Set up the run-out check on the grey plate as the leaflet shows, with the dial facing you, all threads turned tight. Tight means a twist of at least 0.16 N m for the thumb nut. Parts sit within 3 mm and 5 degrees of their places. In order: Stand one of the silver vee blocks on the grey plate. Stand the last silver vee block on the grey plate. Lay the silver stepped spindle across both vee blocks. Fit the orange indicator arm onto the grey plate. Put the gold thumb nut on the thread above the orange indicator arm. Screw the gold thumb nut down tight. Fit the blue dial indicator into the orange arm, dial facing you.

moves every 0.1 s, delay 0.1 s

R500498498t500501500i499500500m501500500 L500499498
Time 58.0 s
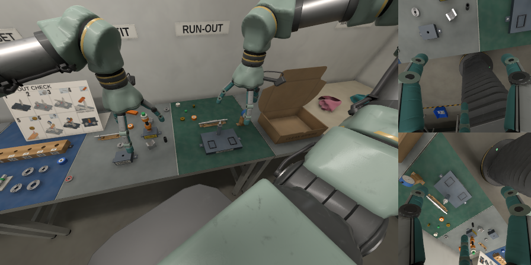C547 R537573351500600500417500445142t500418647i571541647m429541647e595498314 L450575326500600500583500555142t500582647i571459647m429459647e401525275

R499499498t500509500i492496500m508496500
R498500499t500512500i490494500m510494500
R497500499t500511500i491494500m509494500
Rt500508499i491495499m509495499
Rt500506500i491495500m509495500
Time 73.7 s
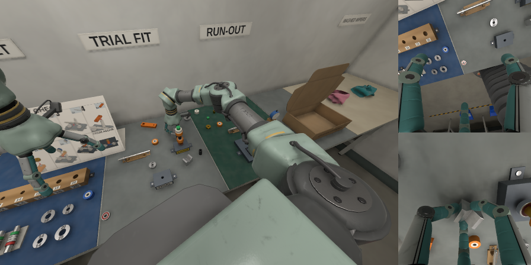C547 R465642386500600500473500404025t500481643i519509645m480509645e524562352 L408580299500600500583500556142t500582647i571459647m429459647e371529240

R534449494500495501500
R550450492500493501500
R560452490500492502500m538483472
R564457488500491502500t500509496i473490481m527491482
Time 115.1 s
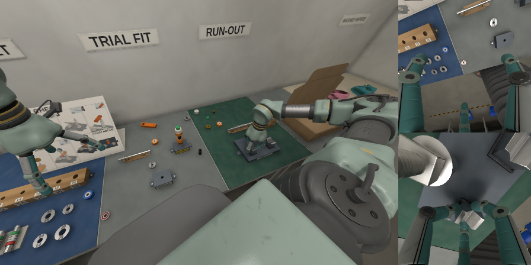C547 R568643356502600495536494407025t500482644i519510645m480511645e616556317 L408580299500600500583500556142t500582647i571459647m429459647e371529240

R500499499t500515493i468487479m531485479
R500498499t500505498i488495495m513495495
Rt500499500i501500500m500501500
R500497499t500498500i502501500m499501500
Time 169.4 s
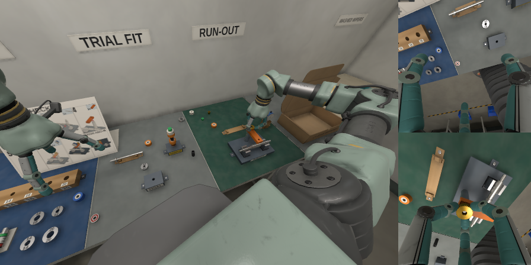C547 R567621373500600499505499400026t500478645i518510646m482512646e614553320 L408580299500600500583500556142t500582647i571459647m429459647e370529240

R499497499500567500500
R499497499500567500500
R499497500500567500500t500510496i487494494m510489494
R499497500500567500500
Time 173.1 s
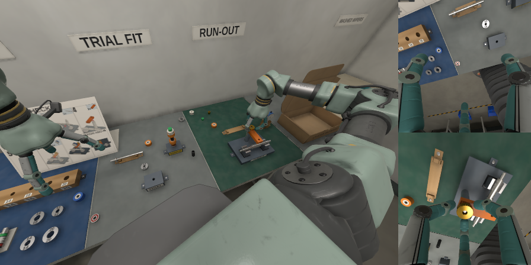C547 R567621373500600500539500408040t500472647i524514646m475514646e614553320 L408581299500600500583500556142t500582647i571459647m429459647e370529240

R500498499500434500500
R500498499500434500500
R500499498500434500500
R500499498501434500500
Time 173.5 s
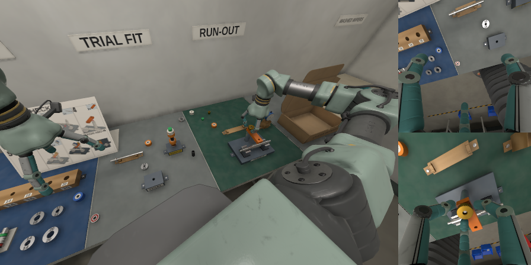C547 R567621373500600500593500463040t500472647i524514646m475514646e614553320 L408581299500600500583500556142t500582647i571459647m429459647e370529240

R500499498501434500500
R500498499500435500500
R500498499500435500500
R499498499500434500500
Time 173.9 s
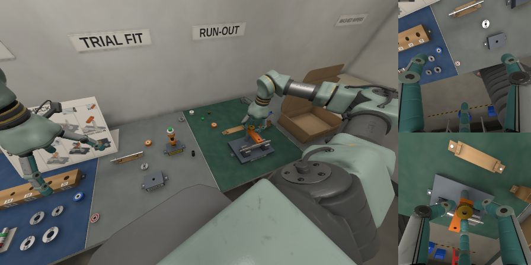C547 R567621373500600500592500539040t500472647i524514646m475514646e614553320 L408581299500600500583500556142t500582647i571459647m429459647e370529240

R500498498500434500500
R500498498500446500500
R500499498500467500500
hold
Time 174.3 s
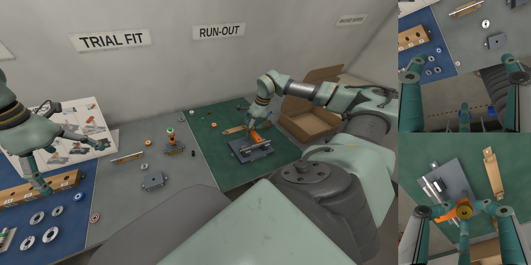C547 R567621373500600500549500587040t500472647i524514646m475514646e614553320 L408581299500600500583500556142t500582647i571459647m429459647e371529240

hold
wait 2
Rt500509500i493496500m507496500
Rt500513500i490494500m510495500
Ri490494500m510495500
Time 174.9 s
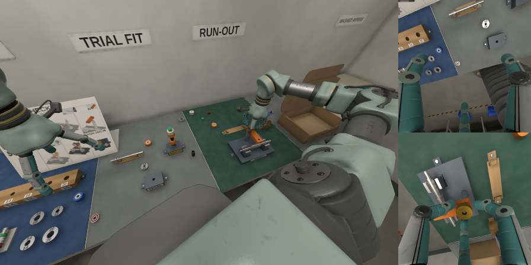C547 R567621373500600500546500589033t500476647i522513647m478512647e614553320 L408581299500600500583500556142t500582647i571459647m429459647e371529240

Rt500502498i498499498m503499498
Rt500506496i493496496m508495495
Rt500510494i488493493m513492492
R500498499500512500500t500508496i491495495m510494495
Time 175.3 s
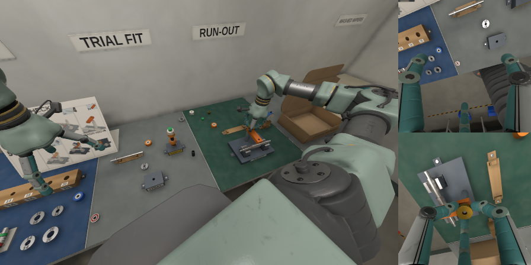C547 R567621373500600500546500589027t500479647i519511646m480511646e614553320 L408581299500600500583500556142t500582647i571459647m429459647e370529240

R500497499500533500500i492496496
R500497499500553500500
R500497499500563500500m509494496
R500497499501566500500
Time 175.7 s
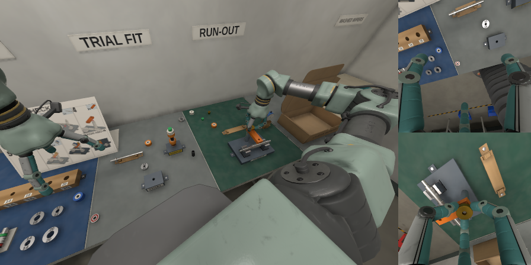C547 R567621373500600500578500563027t500479646i519510646m481511646e614553320 L408581299500600500583500556142t500582647i571459647m429459647e370529240

R499497499501567500500
R499497498500567500500
R499497498500567500500
R500497498500567500500
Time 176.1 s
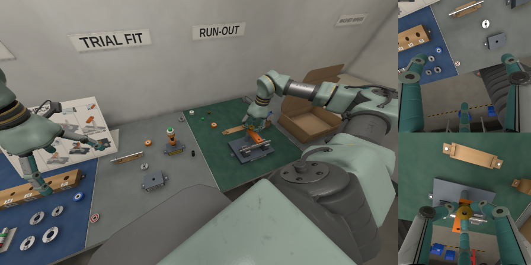C547 R567621373500600500599500489027t500479646i519510646m481511646e614553320 L408580299500600500583500556142t500582647i571459647m429459647e370529240

R500497498500567500500
R500497498500567500500
R499497498500567500500
R499497498500567500500i490496496m508492496
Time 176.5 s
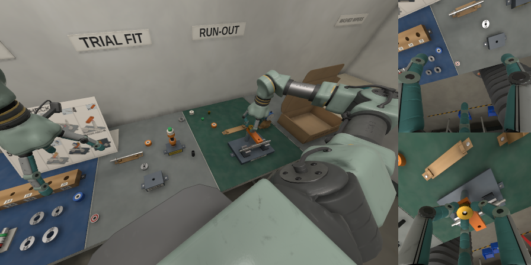C547 R567621373500600500561500421027t500479646i519510646m481511646e614553320 L408580299500600500583500556142t500582647i571459647m429459647e370529240

R499497498500567500500
R499497498500567500500t500508497i488496495m509492495
R499497498500567500500t500509496i487495494m511491494
R499497498500567500500t500511496i485494493m512490493
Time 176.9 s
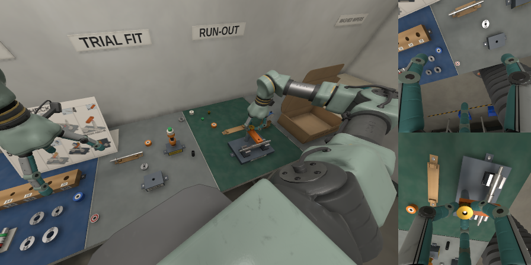C547 R567621373500600500485500401027t500479646i519511646m481511646e613553320 L408580299500600500583500556142t500582647i571459647m429459647e370529240

R499497499500567500500
R499497499500567500500m512491493
R499497499500567500500t500511495
R499497499500567500500
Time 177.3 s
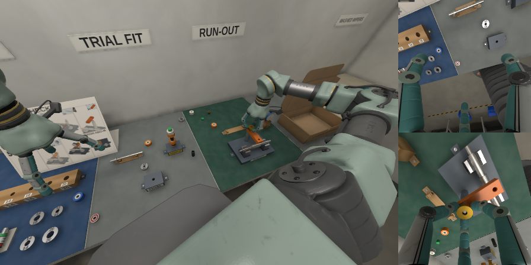C547 R567621373500600500419500442026t500479646i519511646m481510646e613553320 L408580299500600500583500556142t500582647i571459647m429459647e370529240

R499497499500567500500
R499497499500567500500
R499497499500567500500
R499497499501567500500
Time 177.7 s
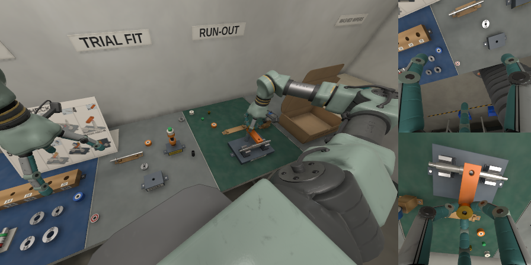C547 R567621373500600500402500518026t500479646i519510646m481510646e613553320 L408580299500600500583500556142t500582647i571459647m429459647e370529240

R499497499501567500500
R499497499501555500500
R499497499500534500500
hold
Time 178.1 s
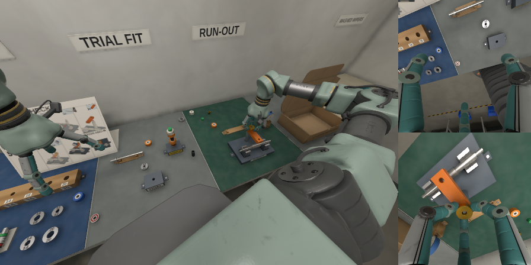C547 R567621373500600500439500579026t500479646i518510646m481510646e613553320 L408581299500600500583500556142t500582647i571459647m429459647e370529240

hold
Ri488494494
hold
Rt500506498i494497497m507496497
R500497499501497500500t500499500i499500500m501500500
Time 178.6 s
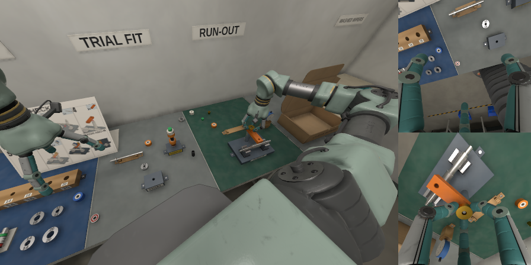C547 R567621373500600500444500583027t500479647i518510646m480510646e613553320 L408580299500600500583500556142t500582647i571459647m429459647e370529240

R500497499501495500500t500498500i501501500m499501500
R500498499500492500500t500498500i502502500m498501500
R500498499500481500500t500497500i503502500m497502500
R500499499500462500500t500496500i504502500m496503500
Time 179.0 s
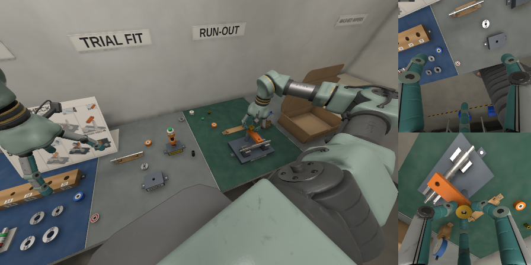C547 R567621373500600500436500577032t500475647i520512646m478511646e614553320 L408581299500600500583500556142t500582647i571459647m429459647e370529240

R500499498500446500500i504502500m497503500
R500499498500437500500
R500499498500435500500
R500498498500434500500
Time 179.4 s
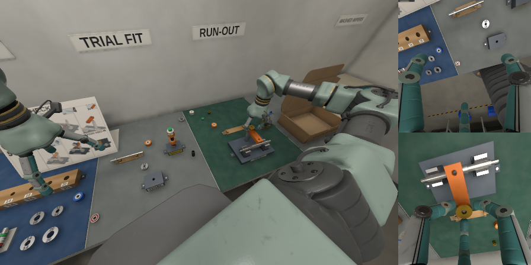C547 R567621373500600500402500519040t500472647i524514646m475513646e614553320 L408581299500600500583500556142t500582647i571459647m429459647e370529240

R500498498500434500500m500501500
R500498498501434500500
R500499498501434500500
R500499498501434500500
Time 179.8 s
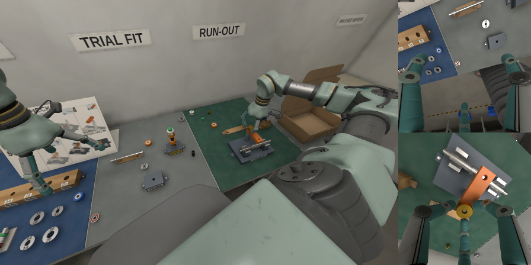C547 R567621373500600500417500444040t500472647i524514646m475514646e614553320 L408581299500600500583500556142t500582647i571459647m429459647e371529240

R500499498500434500500
R500498499500435500500
R500498499500435500500
R500498499500434500500
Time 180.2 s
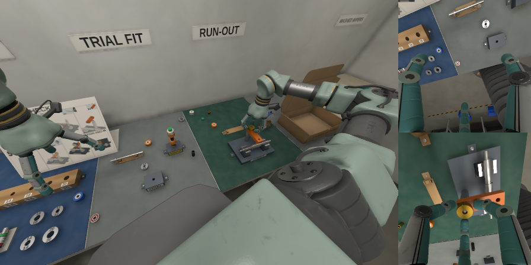C547 R567621373500600500481500402040t500472647i524514646m475514646e614553320 L408581299500600500583500556142t500582647i571459647m429459647e370529240

R500499498500434500500
R500499498501434500500
R500499498501434500500
R500498498501434500500
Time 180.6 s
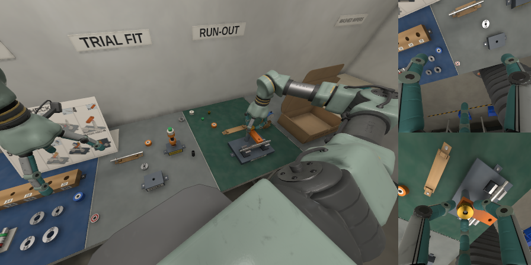C547 R567621373500600500557500417040t500472647i524514646m475514646e614553320 L408581299500600500583500556142t500582647i571459647m429459647e370529240

R500498498500434500500
R500498499500434500500
R500498499500434500500
R500499499500434500500
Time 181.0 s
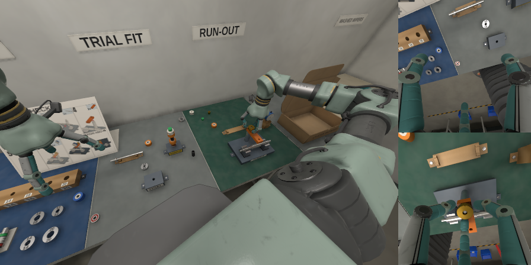C547 R567621373500600500598500482040t500472647i524514646m475514646e614553320 L408581299500600500583500556142t500582647i571459647m429459647e370529240

R500499498501435500500
R500499498501435500500
R500498498500434500500
R500498498500434500500
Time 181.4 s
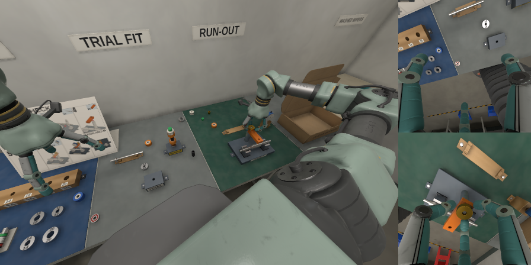C547 R567621373500600500582500557040t500472647i524514646m475514646e614553320 L408581299500600500583500556142t500582647i571459647m429459647e370529240

R500498499500446500500
R500498499500467500500
hold
hold
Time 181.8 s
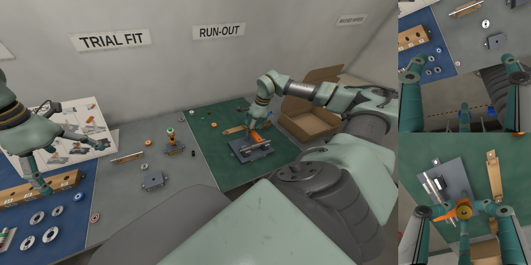C547 R567621373500600500546500589040t500472647i524514646m475514646e614553320 L408581299500600500583500556142t500582647i571459647m429459647e370529240

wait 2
R500499498t500506499i497498500m504498500
hold
Rt500506500i497498501
Rt500504500i497498500m504498500
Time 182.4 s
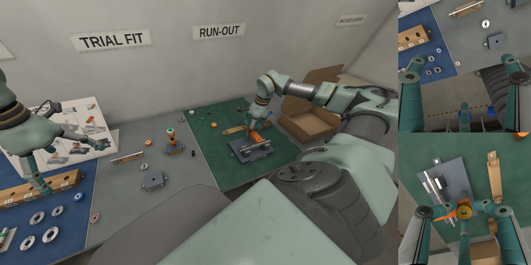C547 R567621373500600500546500589033t500477646i522512646m478513646e614553320 L408581299500600500583500556142t500582647i571459647m429459647e371529240

Rt500499500i496498500m504498500
Rt500501500i498499500m500499500
Rt500513495i485492493m514491493
Rt500524489i475486484m526485484
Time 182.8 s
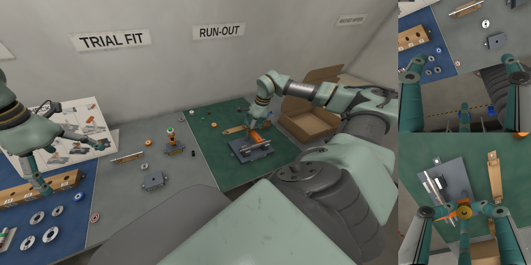C547 R567621373500600500546500589026t500479647i517510646m481511646e614553320 L408581299500600500583500556142t500582647i571459647m429459647e370529240

Rt500524487i474485482m527484482
Rt500519491i480488488m522487487
R500498499501511500500t500517492i482489490m519487489
R500497499501532500500t500516492i483490490
R500498499500552500500m518487489
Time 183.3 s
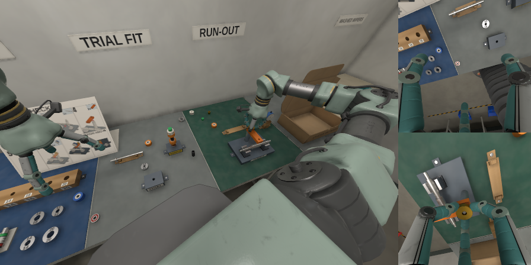C547 R567621373500600500557500582025t500480646i517509645m482512646e614553320 L408580299500600500583500556142t500582647i571459647m429459647e370529240

R500498499500562500500t500515493i483491491m517487490
R500498498500565500500
R500498498500566500500i484491491
R500498498500566500500
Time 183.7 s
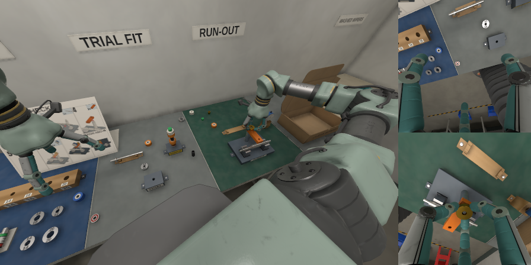C547 R567621373500600500598500521025t500480646i517510646m481512646e614553320 L408580299500600500583500556142t500582647i571459647m429459647e370529240

R499498498500566500500
R499498498500566500500
R499497498500566500500t500516492i482490490m518486489
R499497498500566500500t500518491i480489488m520485487
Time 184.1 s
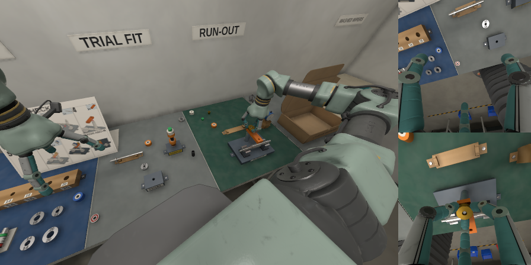C547 R567621373500600500584500445026t500480646i518510646m482512646e613553320 L408580299500600500583500556142t500582647i571459647m429459647e370529240

R499497498500566500500t500520490i477487486m522483485
R499497498500566500500t500521488i475486484m524482483
R499497498500566500500t500521489
R498497498500566500500
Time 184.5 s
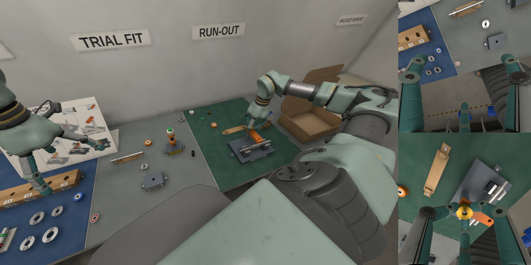C547 R567621373500600500520500402025t500480646i518510646m482512646e613553320 L408580299500600500583500556142t500582647i571459647m429459647e370529240

R498497498500566500500t500522488i474486483m524481482
R498497498500566500500
R498497499500566500500
R498497499500566500500i473485482m525481482
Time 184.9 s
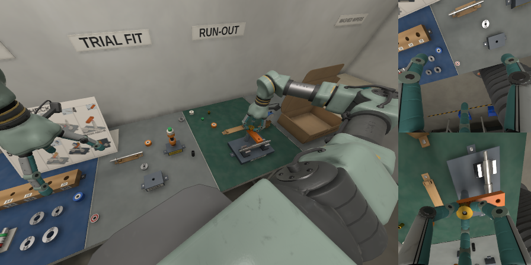C547 R567621373500600500444500417025t500480646i518510645m482512645e613553320 L408580299500600500583500556142t500582647i571459647m429459647e370529240

R498497499500566500500
R498497499501566500500
R499497499501566500500
R499497498500554500500t500523487i470490482m522480483
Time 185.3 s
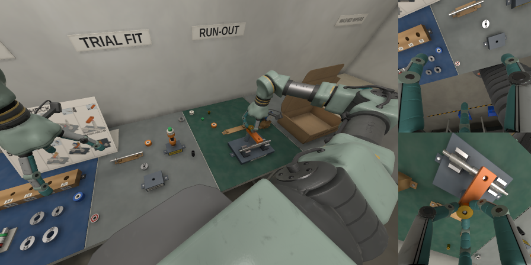C547 R567621373500600500402500481025t500479646i521505645m485513645e613553320 L408581299500600500583500556142t500582647i571459647m429459647e370529240

R499497498500533500500i468493482m519479484
Rt500523488i467496483m517476485
Ri467499483m516474484
R499497499500501501500
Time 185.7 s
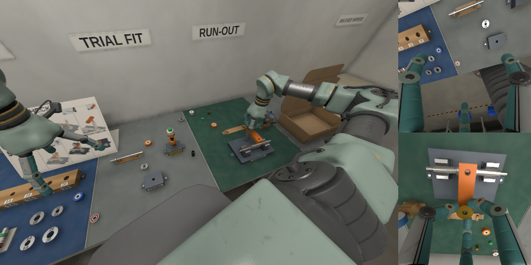C547 R567621373501600500400501509025t500480646i521502645m486515645e613553320 L408580299500600500583500556142t500582647i571459647m429459647e370529240

R499497499t501522489i467501484m515472485
Rt501522489i467502484
Rt501521489i467503484m514471484
R499497499501505500500
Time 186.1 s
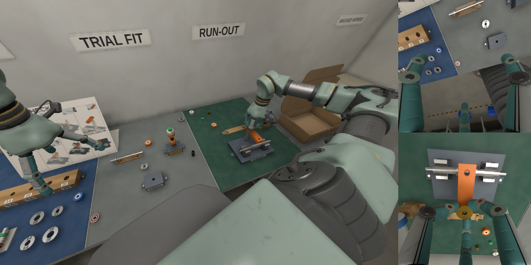C547 R567621373500600500400500509025t500479646i519505645m484514645e613553320 L408580299500600500583500556142t500582647i571459647m429459647e370529240

R499497500501512500500t501521489i469502485m515472484
R500497500501519500500t501522489i473495485
R500498499500523500500t501524488i475490485m517475484
R500498497500524500500t501525487i485480488m519484486
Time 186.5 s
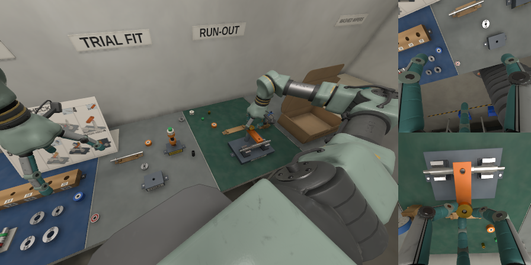C547 R567621373500600501404500527024t500479646i503520641m482495641e614553320 L408581299500600500583500556142t500582647i571459647m429459647e370529240

R498497496500524500500t501523488i494476492m517499493
R498497496500523500500t500519490i493477491m516510497
R497498495499523501500t500516492i497479494m509513501
R496499494499523501500t500513494i499481496m506514503
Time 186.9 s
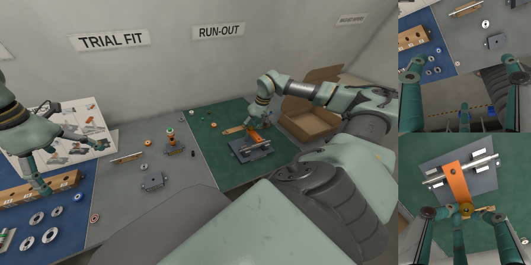C547 R568621374501600501415500552021t500480646i504521642m490489637e613553320 L407580299500600500583500556142t500582647i571459647m429459647e370529239

R496499494499524501500t500511495i500482497m504514503
R495500494499520501500t500510495i499483497m504514503
Rt500510495
Rt500511495i495483495m508511500
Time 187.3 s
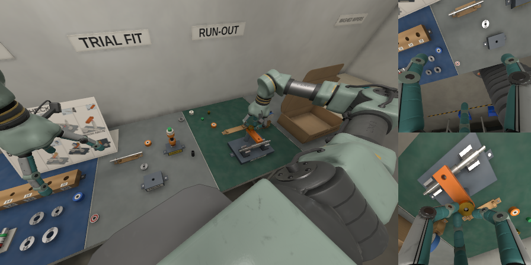C547 R568620374500600501430499571023t500480646i508520643m486492639e613553320 L407580299500600500583500556142t500582647i571459647m429459647e370529240

Rt500513494i492482493m511509498
Rt500514493i490482492m513508497
Rt500515493m514507497
Rt500507497i494492496m505501498
R495500496t500499500i500500501m499500500
Rt500498500i502501500m499501500
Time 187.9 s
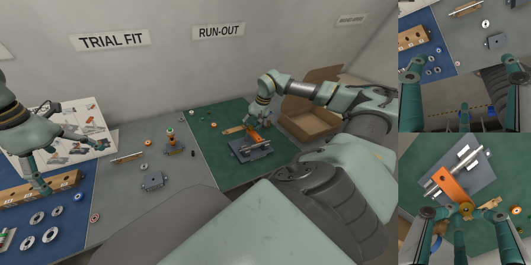C547 R568620374500600501430499572023t500479646i507521643m486492638e613553320 L407580299500600500583500556142t500582647i571459647m429459647e370529240

R496499496t500498500i503501501m498502501
R498495496t500498500i505502501m498504501
R499489497t500494499i510501501m491509503
R502478500500494500500t500489499i515499502m487519506
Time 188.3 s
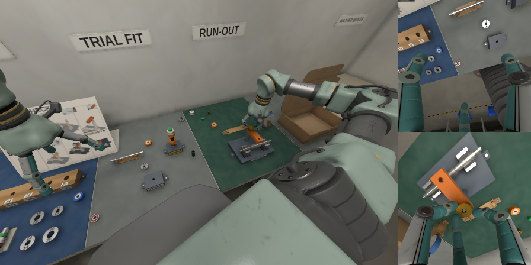C547 R567620373500600500430500572031t500475647i510522644m481492639e614552320 L408581299500600500583500556142t500582647i571459647m429459647e370529240

R507467505500484500500t500492500i514498502m488523506
R515464510500471500500i511496502m493515505
R522469516500457500500i507497501m499509502
R526478519500449500500m501504501
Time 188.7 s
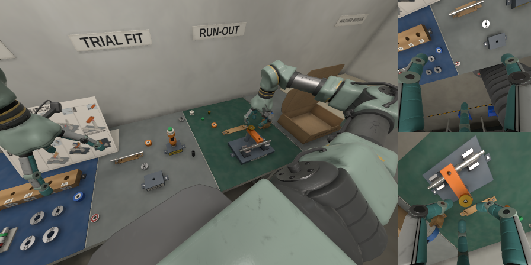C547 R570610376500600500416500555050t500466646i526519646m469514646e614551320 L408581299500600500583500556142t500582647i571459647m429459647e371529240

R527484521500445499500i503499500
R527487521501444499500
R527488520501444500500
R527489520501444500500
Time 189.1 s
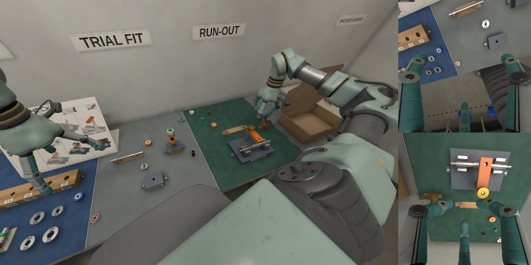C547 R579604383500600500400500493052t500466646i529517646m471517646e612554322 L408580299500600500583500556142t500582647i571459647m429459647e370529240

R527492519500445500500
R526494520500444499500
R527497521501443499500
R527499521501442499500
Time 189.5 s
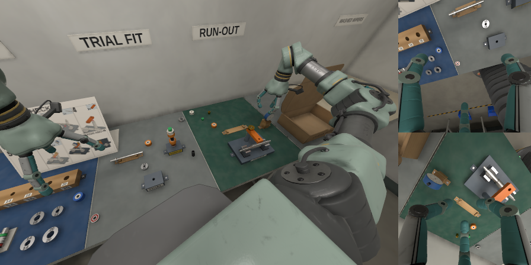C547 R589602391499600499425499434052t500466646i529517646m471517646e609557326 L408580299500600500583500556142t500582647i571459647m429459647e370529240

R528502521501442499500
R528504521501442499500
R527507521501442500500
R526511520501445500500e478498520
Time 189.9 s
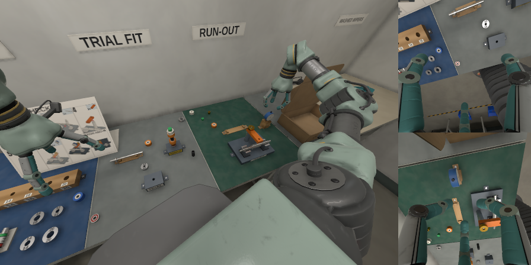C547 R599603399500600500485500401052t500466646i529517646m471517646e604558331 L408581299500600500583500556142t500582647i571459647m429459647e370529240

R522520517501453499500e479501519
R516526512501465499500e482505515
R509527506500480499500e486508510
R504520502e491508505
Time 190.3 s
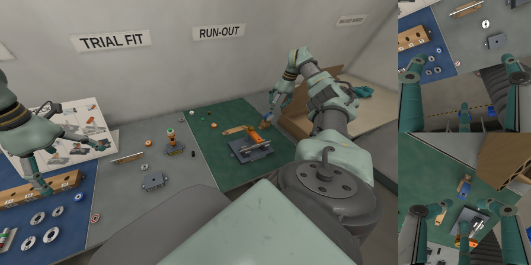C547 R606611405500600500536500407052t500466646i529517646m471517646e598559335 L408581299500600500583500556142t500582647i571459647m429459647e370530240

R501510499
R500503498501499500500
hold
hold
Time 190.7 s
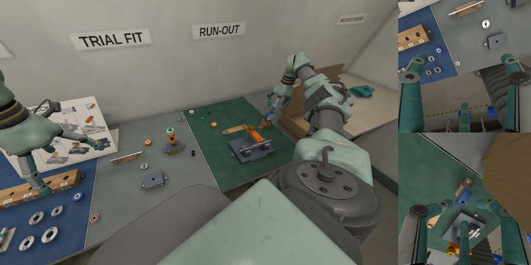C547 R607614406500600500541500409052t500466646i529517646m471517646e598559335 L408580299500600500583500556142t500582647i571459647m429459647e370529239

hold
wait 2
R499499497
hold
hold
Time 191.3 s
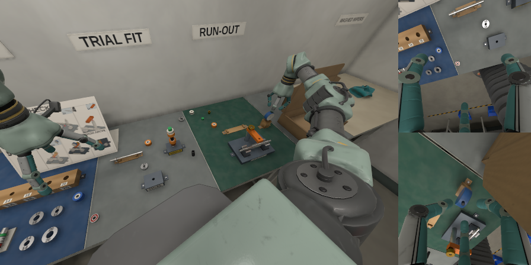C547 R607615406500600500541500409052t500466646i529517646m471517646e598559335 L408580299500600500583500556142t500582647i571459647m429459647e370529240

R499498498
hold
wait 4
R499503497500502500500
R500508497500503500500
